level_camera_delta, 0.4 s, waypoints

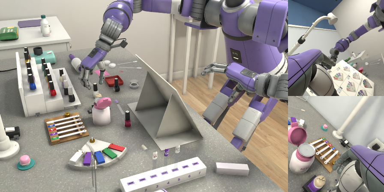R -194 497 999, 0 100 0, -76 0 -65, 41, tips 15 19 124, 24 75 126, 6 74 125, -10 40 66. L 246 404 805, -45 73 52, 60 68 -43, 96, tips 15 12 123, 21 -106 124, 4 -106 125, -13 -107 122. Base. Camera 613, 0 48 88, 100 -1 0

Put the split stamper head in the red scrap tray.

R512537487500500500488t500508500i500491499m500492500r500500500 L500500500 B500500500
